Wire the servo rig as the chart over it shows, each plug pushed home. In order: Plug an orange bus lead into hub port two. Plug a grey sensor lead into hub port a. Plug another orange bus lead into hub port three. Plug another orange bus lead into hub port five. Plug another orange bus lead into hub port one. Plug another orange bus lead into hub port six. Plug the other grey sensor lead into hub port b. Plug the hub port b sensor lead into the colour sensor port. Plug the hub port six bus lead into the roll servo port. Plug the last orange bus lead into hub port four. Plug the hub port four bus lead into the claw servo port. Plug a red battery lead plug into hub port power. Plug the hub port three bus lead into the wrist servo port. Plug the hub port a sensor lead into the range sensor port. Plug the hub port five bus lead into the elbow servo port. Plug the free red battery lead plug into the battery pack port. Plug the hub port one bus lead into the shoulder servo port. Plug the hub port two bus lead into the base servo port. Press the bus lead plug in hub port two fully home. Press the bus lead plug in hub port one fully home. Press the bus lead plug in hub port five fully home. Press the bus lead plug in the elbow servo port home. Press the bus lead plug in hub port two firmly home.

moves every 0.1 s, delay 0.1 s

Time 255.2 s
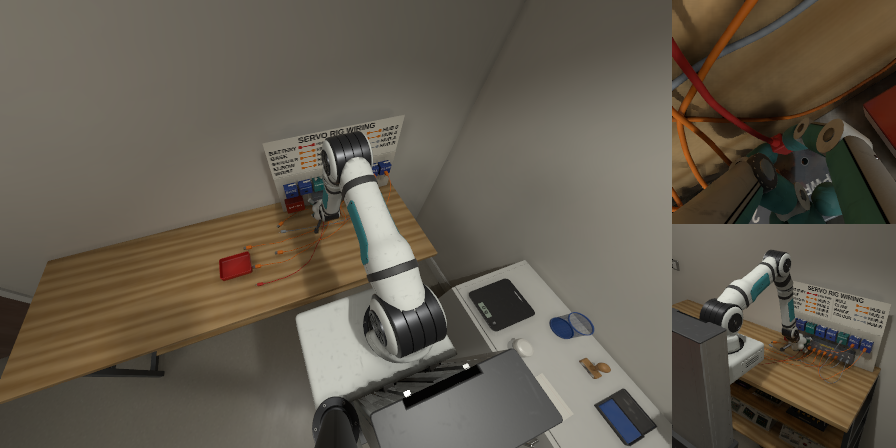C556 R484728427479576562476435572038t500528600i511496645m516522608r485520607l488496645e509585353

R501493502
R501493503
R500493503
R499495504
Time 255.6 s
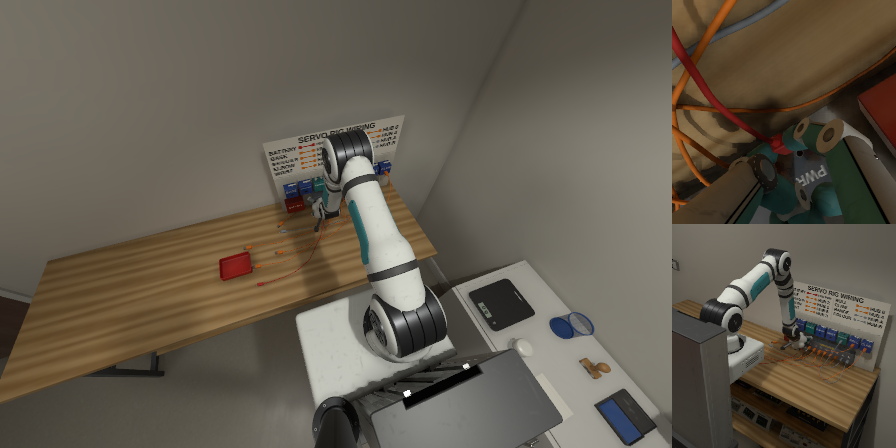C556 R483725428479576562475435571038t500528600i511496645m516522608r485520607l487496645e510584352

R499497504
R499498504
R500499504
R500499503
